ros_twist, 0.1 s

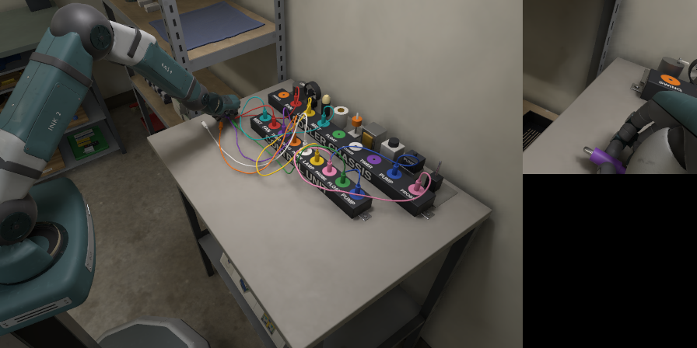R 575 440 857, -3 43 -90, 99 16 5, 0, tips 18 35 105, 19 56 108, 6 43 64. Base. Camera 349 -540 1537, 23 69 -69, 92 -38 -8

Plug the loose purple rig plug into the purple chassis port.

twist: {linear: {x: 0.005, y: -0.012, z: 0.128}, angular: {x: -0.30, y: -0.43, z: 0.42}}
gripper: {position: 0.000}
thumb: {thumb_x: 0.000, thumb_y: -0.040, thumb_z: 0.021}
index: {index_x: 0.002, index_y: 0.040, index_z: 0.022}
middle: {middle_x: 0.000, middle_y: 0.000, middle_z: 0.000}
cmd_vel: {linear: {x: 0.000, y: 0.000}, angular: {z: 0.00}}
